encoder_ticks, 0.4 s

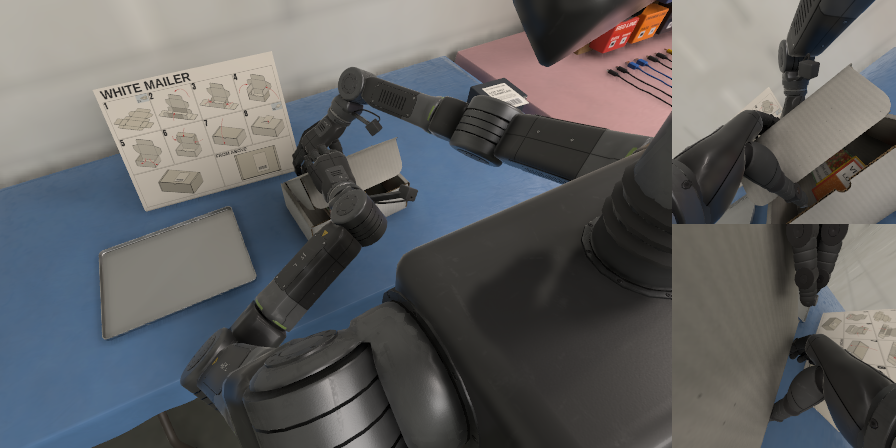R joints 71 -2 -48 26 78 -70 -81, 623 7 823, 12 0 -99, -4 100 -1, 89, tips 15 -6 124, 20 97 125, 4 99 125, -12 100 122, -27 100 105. L joints 35 23 -61 118 -22 -76 62, 496 28 902, 57 -6 -82, -81 8 -58, 96, tips 14 15 122, 21 -109 123, 4 -105 126, -13 -104 121, -28 -103 103. Torso joints 284. Base. Camera -39 228 1454, 59 -22 -77, -41 -91 -6
2854,2020,1496,2341,2933,1246,1130,89,15,-6,124,20,97,125,4,99,125,-12,100,122,-27,100,105,2452,2304,1358,3394,1798,1187,2755,96,14,15,122,21,-109,123,4,-105,126,-13,-104,121,-28,-103,103,284,0,0,2048

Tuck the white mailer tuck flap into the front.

2862,2027,1441,2339,2987,1260,1128,96,15,-19,119,22,115,119,4,113,121,-12,113,118,-28,111,98,2461,2294,1373,3398,1852,1153,2737,96,16,11,123,21,-105,125,4,-105,126,-12,-106,121,-28,-103,103,285,0,0,2048
